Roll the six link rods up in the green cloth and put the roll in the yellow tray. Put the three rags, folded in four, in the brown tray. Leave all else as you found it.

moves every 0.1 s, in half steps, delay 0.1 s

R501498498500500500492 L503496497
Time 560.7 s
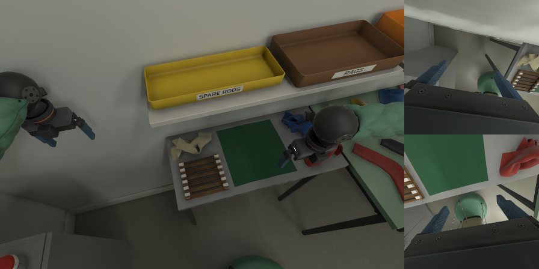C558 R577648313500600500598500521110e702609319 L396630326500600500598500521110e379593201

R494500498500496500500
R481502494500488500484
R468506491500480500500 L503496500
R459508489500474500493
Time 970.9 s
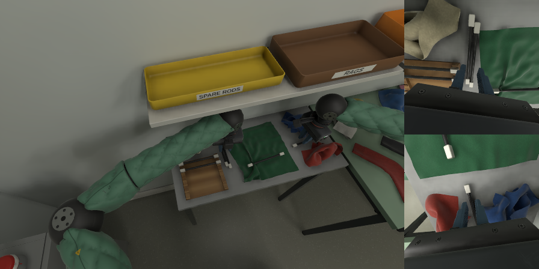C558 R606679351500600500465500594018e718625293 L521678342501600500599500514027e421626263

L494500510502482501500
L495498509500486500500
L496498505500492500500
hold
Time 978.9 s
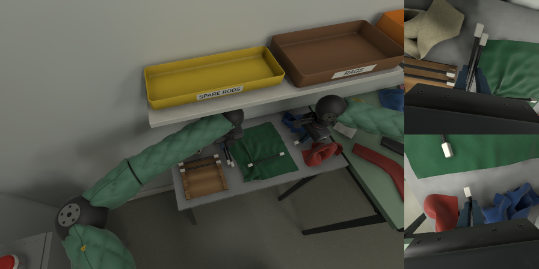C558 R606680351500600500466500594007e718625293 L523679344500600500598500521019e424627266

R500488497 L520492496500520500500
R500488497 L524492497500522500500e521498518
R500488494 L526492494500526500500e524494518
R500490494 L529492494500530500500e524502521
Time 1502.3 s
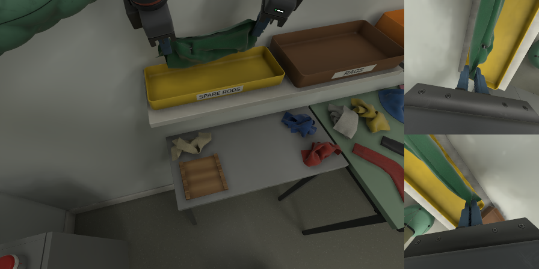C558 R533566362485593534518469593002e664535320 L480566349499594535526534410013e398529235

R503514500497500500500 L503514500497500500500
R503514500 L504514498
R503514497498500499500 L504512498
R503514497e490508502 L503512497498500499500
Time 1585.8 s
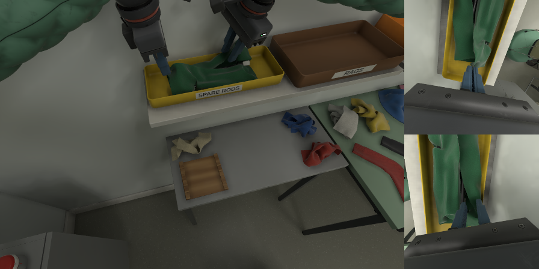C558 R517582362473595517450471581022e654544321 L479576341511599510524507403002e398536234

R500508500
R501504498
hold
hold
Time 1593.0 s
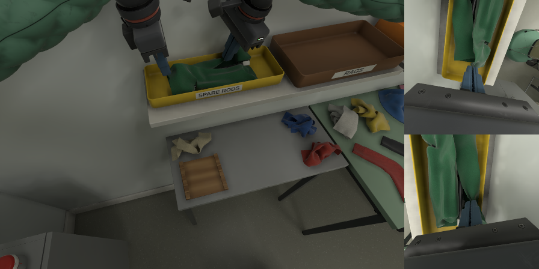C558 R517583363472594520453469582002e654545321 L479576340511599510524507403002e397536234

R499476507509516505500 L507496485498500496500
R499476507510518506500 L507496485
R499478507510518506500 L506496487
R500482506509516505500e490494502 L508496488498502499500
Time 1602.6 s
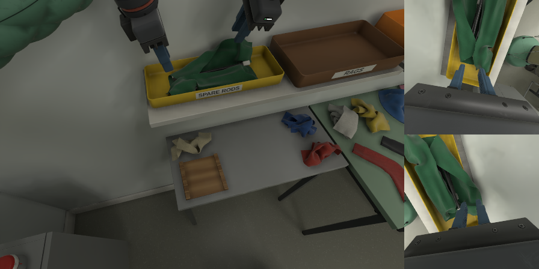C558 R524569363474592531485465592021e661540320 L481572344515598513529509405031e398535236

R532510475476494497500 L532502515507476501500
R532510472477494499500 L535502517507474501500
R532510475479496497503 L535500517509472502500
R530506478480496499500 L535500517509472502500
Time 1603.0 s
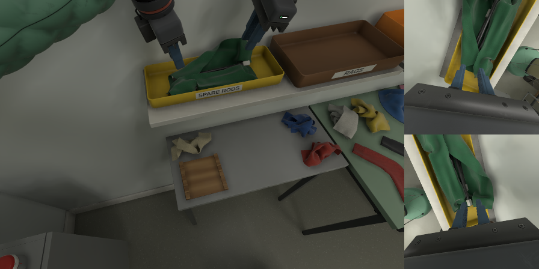C558 R530572358474596514481481596021e665543319 L487573347511597520545513412028e401536240

R524504478483496498500 L535500517509474502496
R521504481486496498500 L531500516507476501500
R517504486489498498500 L528500514506478502500
R509502492493500499500 L523500510504482501500
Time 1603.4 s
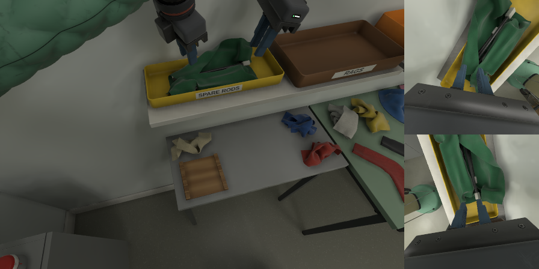C558 R534573355475597502478492597024e667545318 L494573351505596527561518423024e405536245

R504498495497500500500 L520498507504488501500
L510498504503494500500
hold
hold
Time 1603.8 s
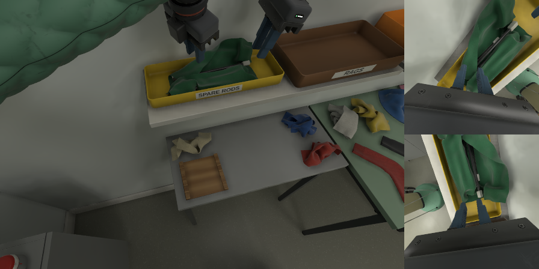C558 R535574354475597500478495597024e667545318 L496574353503596529566520428024e407536247

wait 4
R501498498
hold
hold
hold
L510500501502496501500e514500517
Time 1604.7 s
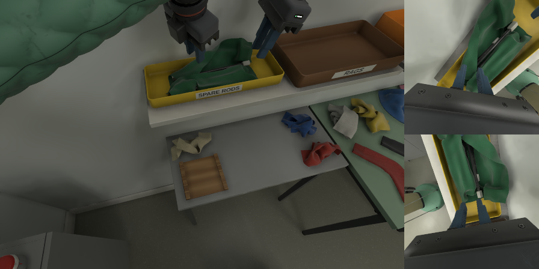C558 R535574354476597500478494597024e667545318 L496574353503596529566520428024e407536247

L517506504503492503500
L523512507505492504500
L522514508505492504497
L519514509503492505500
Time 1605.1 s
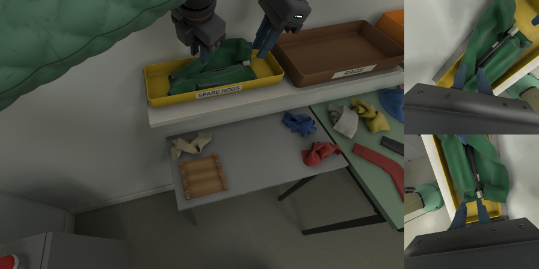C558 R535574354476597500478494597024e667545318 L500577354499595532570523432024e409536250

L515514507502494504500
L509516505502496501500
L503516503
L499516502
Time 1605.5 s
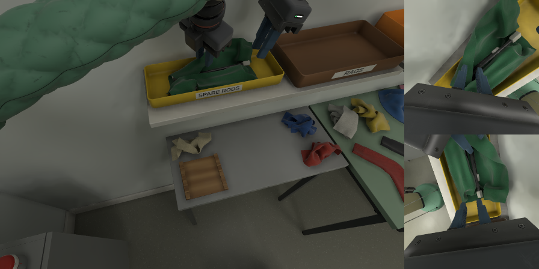C558 R535574354475597500478494597024e667545318 L502581356497594533572525435021e411538252

L499514502
L500512503
L503508503
L503504500
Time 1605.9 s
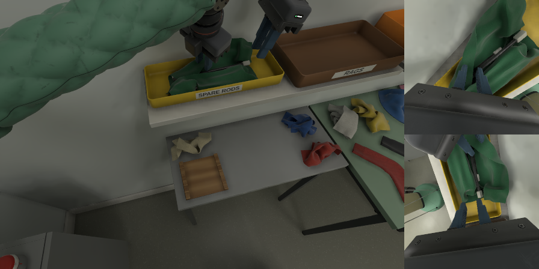C558 R535574354476597500478494597024e667545318 L501583357497594533572525435021e411540252

hold
hold
L501496498
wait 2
L503496497502500501494
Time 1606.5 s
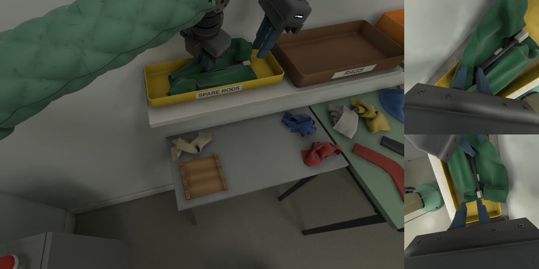C558 R535574354476597500478494597024e667545318 L501584357497594533572525435021e411540252

hold
L503498497500500500500
hold
L501496498500500500494
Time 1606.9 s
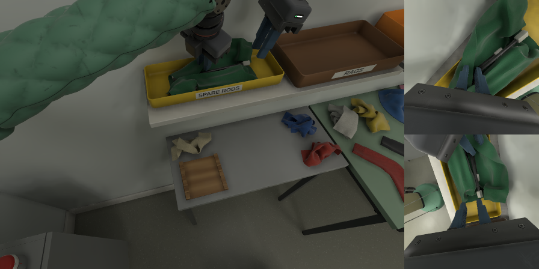C558 R535574354475597500478494597024e667545318 L501584357497594533571525435015e411540252

hold
hold
L503498497
hold
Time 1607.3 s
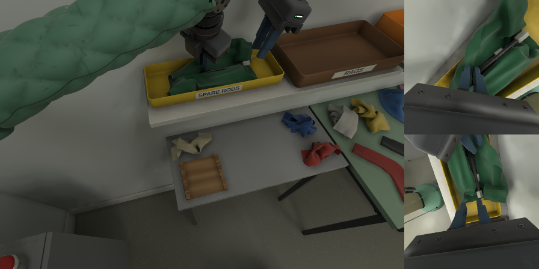C558 R535574354476597500478494597024e667545318 L501584357497594533571525435009e411540252

hold
L503496497500500500503
L503496497500500500503
L501496498500500500496
hold
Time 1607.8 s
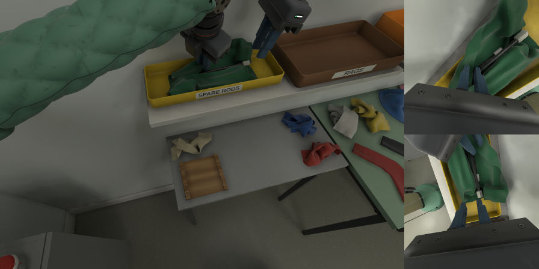C558 R535574354476597500478494597024e667545318 L501584357497594533571525435006e411540252

hold
hold
L503498497500500500495
hold
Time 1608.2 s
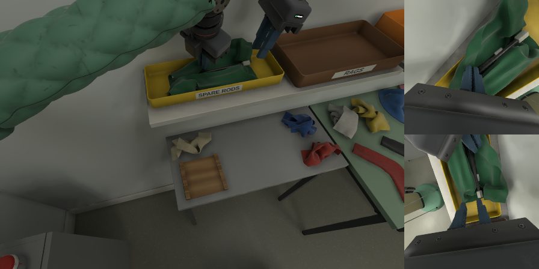C558 R535574354476597500478494597024e667545318 L501584357497594533571525435000e411540252

hold
hold
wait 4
L503488497503502503510
L504480495506502505509
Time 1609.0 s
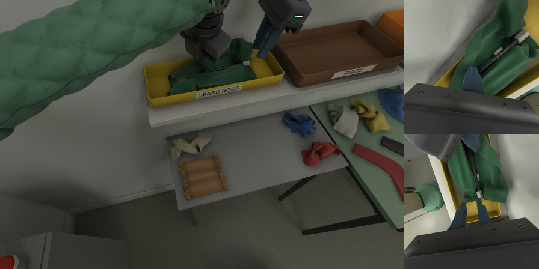C558 R535574354476597500478494597024e667545318 L501584357497594533571525435000e411540252

L504478495509502508500
L504480493511502509511
L504482493512504510500
L502484494514506512506e503488505
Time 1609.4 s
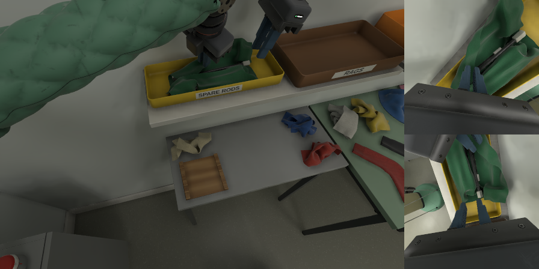C558 R535574354476597500478494597024e667545318 L501581356493592538569532435008e411538252

Re490500502 L504488495517508514500e500490503
L504490495519510514504
L505490494521512516500
L504492493521514516503
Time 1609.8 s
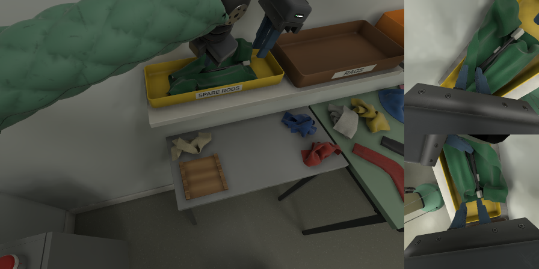C558 R535574354475597500478494597024e667544318 L502579356486585551561548436018e409536250

L505488494521512513500
L504490495519512511503
L502492494515510510500
L504494495511506509500
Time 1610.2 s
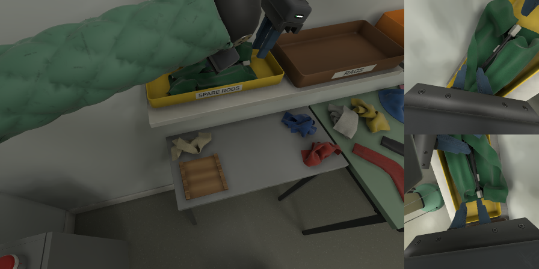C558 R535574354475597500478494597024e667544318 L502577355484575564550562439024e407536248

L504494498506504505500
L504496498
hold
hold
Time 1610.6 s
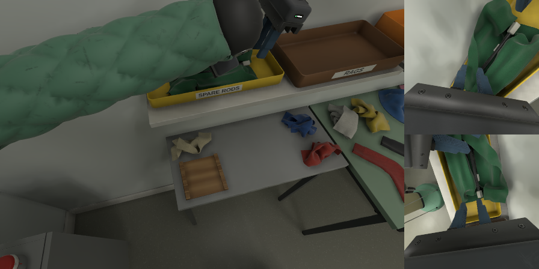C558 R535574354475597500478494597024e667544318 L502577355483572567546566440024e407536247

L494494492495504496500
L483492486488508492500
L472488481482510490500
L469488478481512489500
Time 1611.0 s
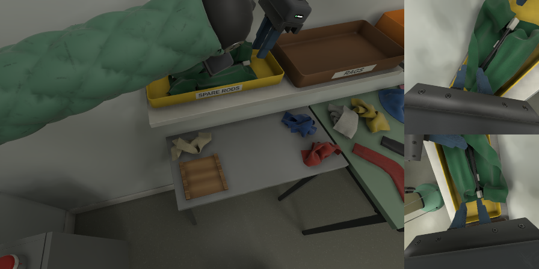C558 R535574354475597500478494597024e667544318 L500576353488577563546561435024e405535245

L467490477478514489500
L467490477475516489503
L467490477475516489500e483492474
L470494477475516489500e487490481
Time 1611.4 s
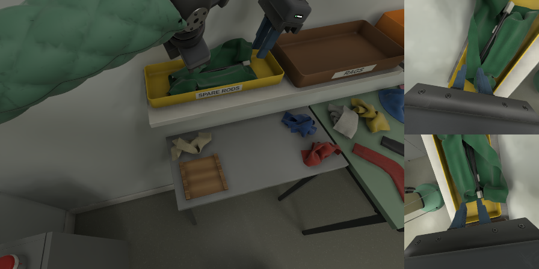C558 R535574354476597500478494597024e667544318 L492575348502587549542543420027e398533235

L470500477475516489500
L471504475474516491500
L470504477472516489500
L470506474471518491500
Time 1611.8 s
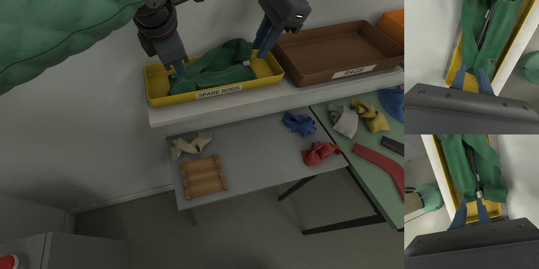C558 R535574354476597500478494597024e667545318 L486575344512593533536527411027e396532231

L471508475471518491500
L477508478474516491500
L482508481478512492500
L486504485483510496500
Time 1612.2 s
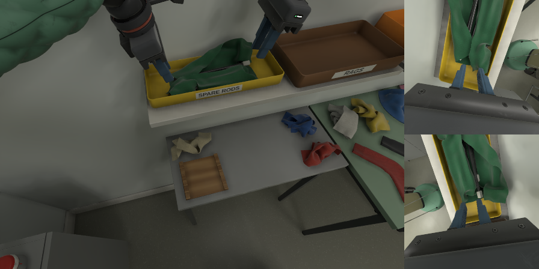C558 R535574354476597500478494597024e667545318 L479578339523597511525505403027e394533229

L492500491
L500496494497502500500
L503496497
hold
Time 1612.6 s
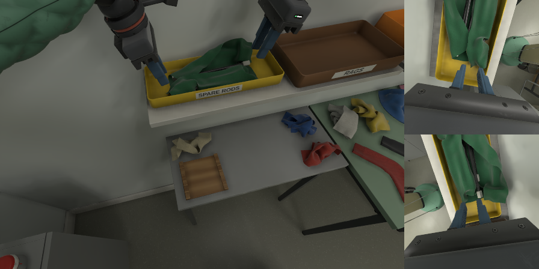C558 R535574354476597500478494597024e668545318 L478578338524597506523500403027e394533229

hold
L503506497
L504516495500500503500
L505526494499500504500e510506516
L507526495499500504500
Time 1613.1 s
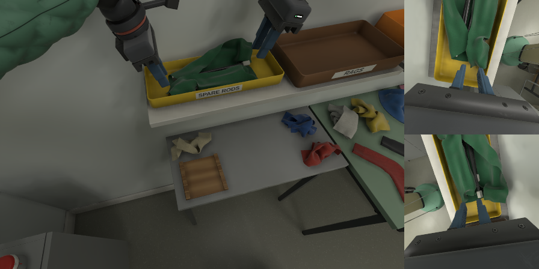C558 R535574354476597500478494597024e667545318 L478580338523597506523500403027e394534229

L507526495
L505524494500500503500
L504522495
L505520497
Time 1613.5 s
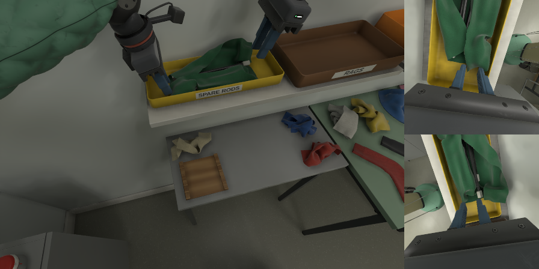C558 R535574354476597500478494597024e668545318 L478587337521598505523500403027e395536230

L507516498
L506510500
hold
hold
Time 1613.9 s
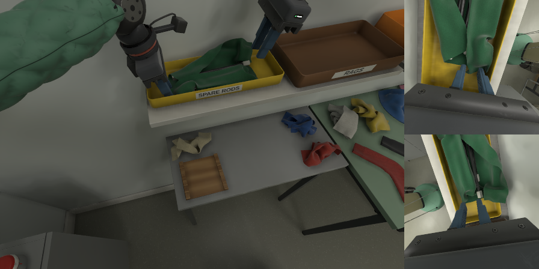C558 R535574354476597500478494597024e667545318 L479590337521598505523500403027e395537230

L503498497500500500493
hold
hold
hold
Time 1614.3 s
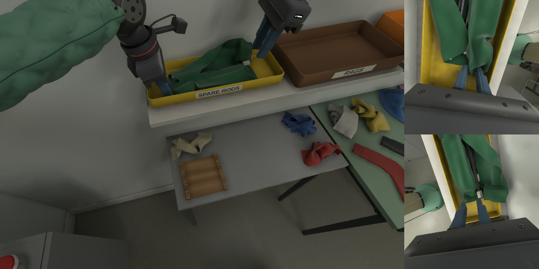C558 R535574354476597500478494597024e668544318 L479590337521598505523500403020e395537230

L504498498500500500494
hold
L504498498502500501495
hold
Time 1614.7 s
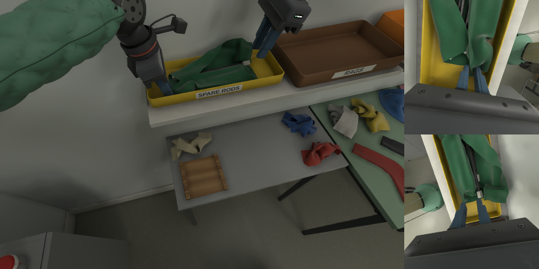C558 R535574354476597500478494597024e667545318 L479590337521598505523500403008e395537230

hold
hold
L503498500500500500497
hold
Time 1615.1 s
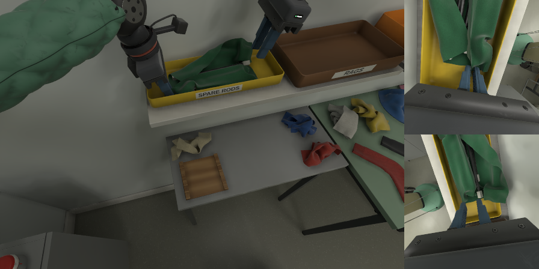C558 R535574354476597500478494597024e667545318 L479590337520598505523501403002e395537230

L503498497500500500505
L503498497
L503498497500500500495
hold
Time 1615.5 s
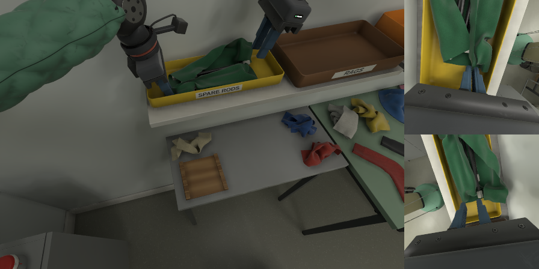C558 R535574354476597500478494597024e667545318 L479590337520598505523500403005e395537230

hold
hold
hold
hold
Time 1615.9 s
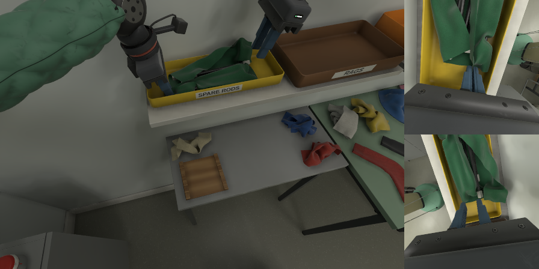C558 R535574354476597500478494597024e667545318 L479590337521598505523500403002e395537230

hold
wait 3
R490496496500500503500 L503490497501500496500
R476496495502500504500 L504484495502500491500
R463494491502500507500 L502476494502500489500
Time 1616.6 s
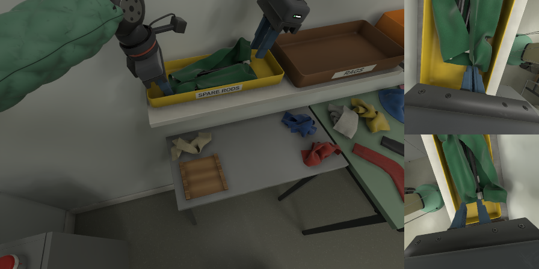C558 R532574354474597500479494597024e666545319 L479589337523597506523500403002e394537229

R455494490502500507500 L504474493503500487500
R454494492502502507500 L504472493503500487500
R453494491503502508500 L505476491503500487500
R450496491502502510500 L505476491503500487500
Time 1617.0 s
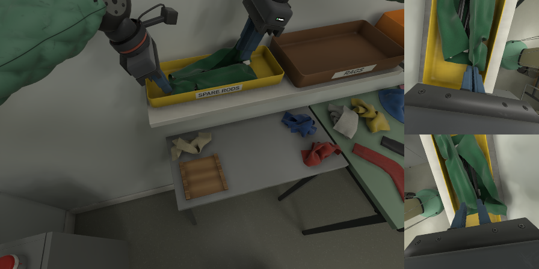C558 R523573353470595502480492598024e661546320 L479585336531595508523500403002e393538226

R447498491502500510500 L505480491503500487500
R440500490502500510500e447514507 L505480491502500489500
R435502489502502510500e444510507 L505480488502500489500
R437504488502502510500 L505482488502500489500
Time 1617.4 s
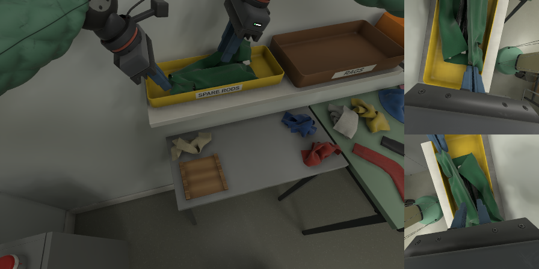C558 R509574351463593503481489598024e651548321 L479581334540591510523500403002e391538221

R441504489502502510500 L505484488504500490500
R450502491502502507500 L505486488502500491500
R466500494500502506500 L505488491
R481498494502500504500 L504492495500500497500
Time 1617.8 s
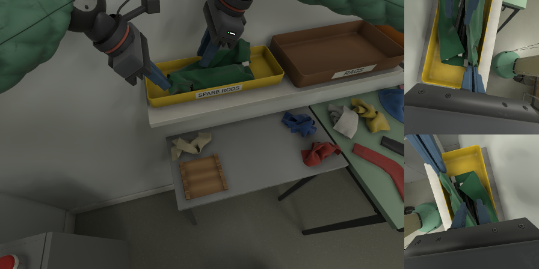C558 R498575349459591504483487598024e643551322 L480579332546588511523500403002e389539218

hold
L504496498
hold
hold
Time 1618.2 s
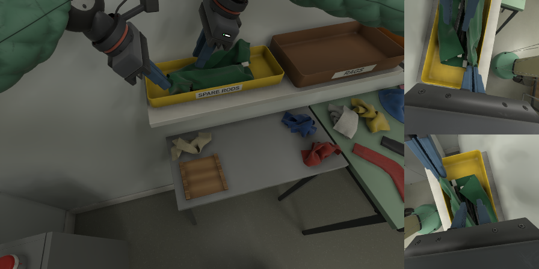C558 R498575349458591505483487598024e642551322 L480579332546588511523500403002e389539218

hold
hold
hold
R497498495498492496500 L505496497501500498500
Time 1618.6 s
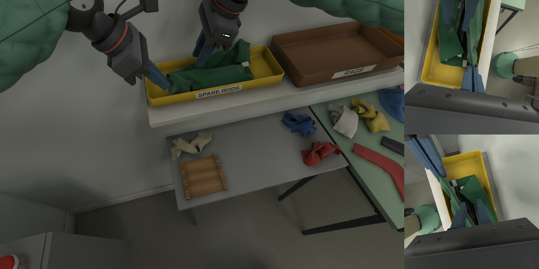C558 R497575349458591505483487598024e642551322 L480579332546588511523500403002e389539218

R490502494497484492500 L505496494501500496500
R481504491496476489500 L505498491501500493500
R479506490496474489500 L504500490502500491500
R482506490495474488500 L506500490502500491500e498506496
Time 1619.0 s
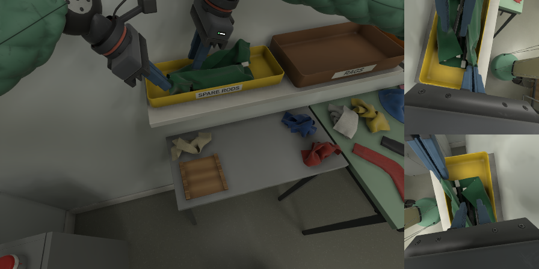C558 R494576348463593498470490595024e637550322 L480579331549586511523500403002e389540217

R487508491496476489500 L506498490502500491500e502506501
R489508491498480490500 L507496492502500494500
R492512491499484489500 L507496492502500494500
R495514490499488489500
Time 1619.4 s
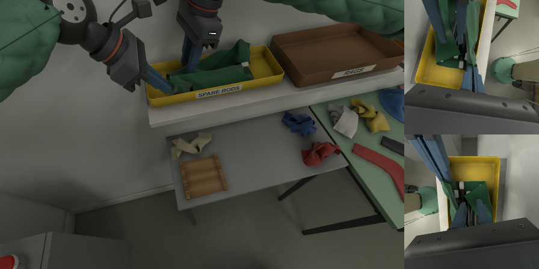C558 R491579347472595490454496589024e629548323 L481579330554583513523500403002e388541214

R495516490499488492500
R497514492500490494500
R498512493500492494500
R500504494
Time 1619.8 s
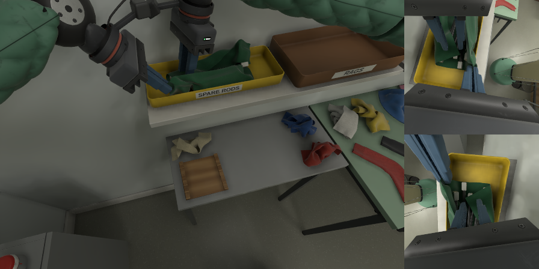C558 R489582346479597488448499585024e624548323 L481579330555583513523500403002e387541213

hold
hold
hold
hold
R503502500
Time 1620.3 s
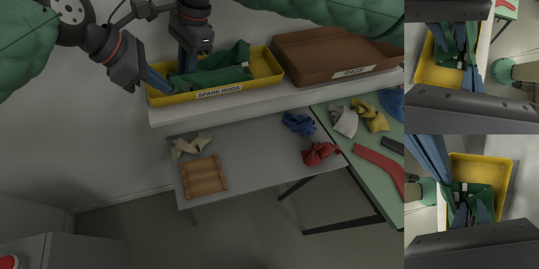C558 R489583345480597487447500585024e623548323 L481579330555583513523500403002e387541213

R503508500
R503514500
R503514500
R504512501
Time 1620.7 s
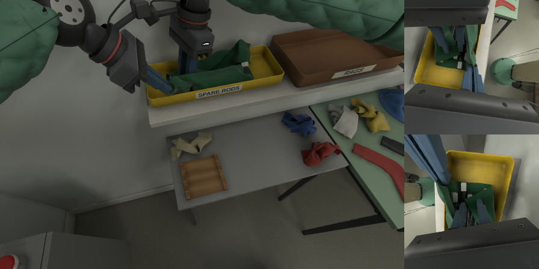C558 R489586346480597487447500585024e623549322 L481579330555583513523500403002e387541213

R503508500e486504498
hold
R503500497
hold
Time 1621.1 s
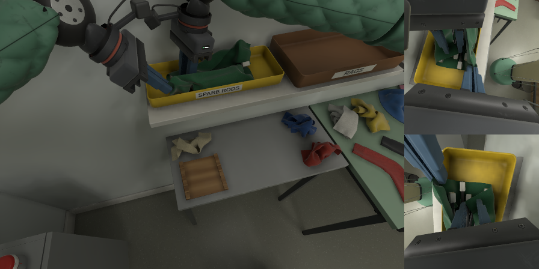C558 R489587346480597487447500585024e623549322 L481579330555583513523500403002e387541213

R504500498500500500494 L503498500
hold
hold
R501500498
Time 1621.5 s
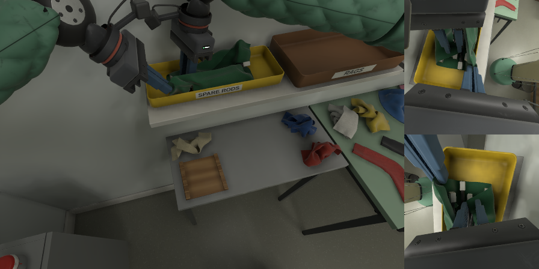C558 R489587346480597487447500585018e623549322 L481579330555583513523500403002e387541213

hold
hold
R503500497500500500494
hold
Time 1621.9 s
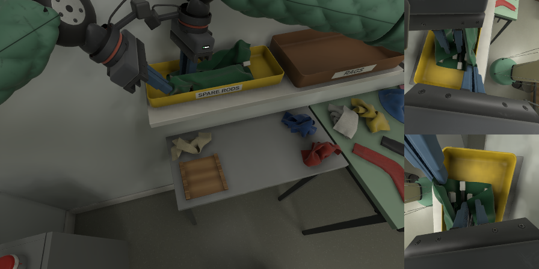C558 R489587346480597487447500585012e623549322 L481579330555583513523500403002e387541213

hold
hold
R503500497502500501496
hold
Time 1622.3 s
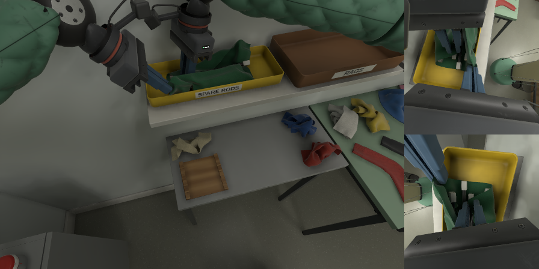C558 R489587346480597487447500585007e623549322 L481579330555583513523500403002e387541213

R503500497500500500503
hold
hold
R503500497500500500495
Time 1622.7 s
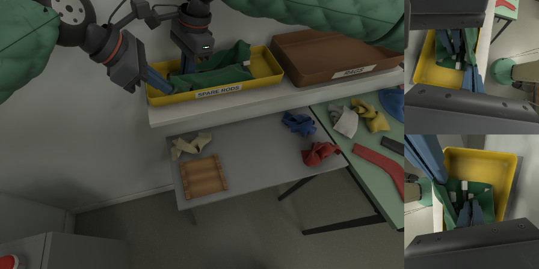C558 R489587346480597488447500585009e623549322 L481579330555583513523500403002e387541213

hold
hold
hold
hold
